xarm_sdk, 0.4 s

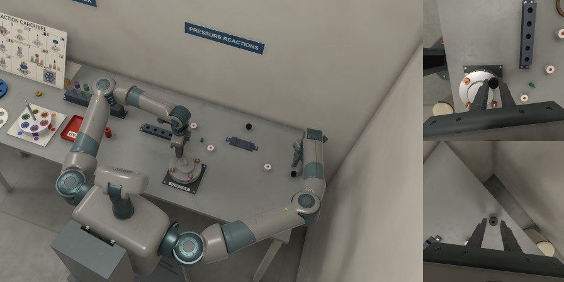R 713 -453 56, 0 1 -100, -67 -74 0, 39. L 501 44 109, 0 0 -100, 97 26 0, 27. Base. Camera -333 -439 1623, 52 21 -83, 46 -89 6
right.set_servo_cartesian([713.1, -453.4, 56.1, -179.7, 0.6, -42.2])
right.set_gripper_position(262)
left.set_servo_cartesian([501.0, 44.0, 109.0, -179.8, -0.1, 105.0])
left.set_gripper_position(179)
base.move(0.0, 0.0, 0.0)

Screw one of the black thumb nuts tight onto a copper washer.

right.set_servo_cartesian([713.0, -453.4, 56.0, -179.7, 0.6, -42.2])
left.set_servo_cartesian([500.9, 43.8, 109.2, -179.8, -0.2, 103.0])
left.set_gripper_position(67)
base.move(0.0, -0.1, 0.0)
